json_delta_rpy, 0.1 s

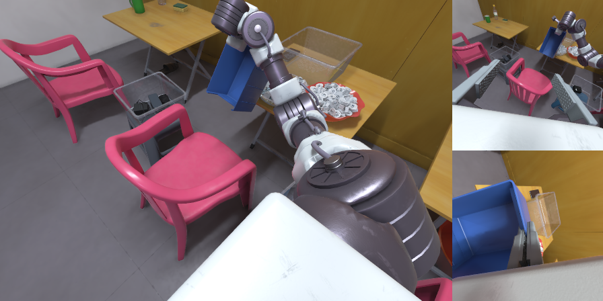R 559 -640 796, 28 -78 -55, -4 -58 81, 2. L 463 61 952, 46 -81 -36, -89 -43 -15, 104. Camera 107 -55 1115, 44 -45 -78, -71 -70 0

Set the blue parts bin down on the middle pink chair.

{"right": {"position": {"x": 3.2, "y": 13.4, "z": -25.3}, "rotation": {"roll": 5.1, "pitch": -0.4, "yaw": 0.8}, "grip": 0.00}, "left": {"position": {"x": 0.0, "y": 0.1, "z": 0.0}}}
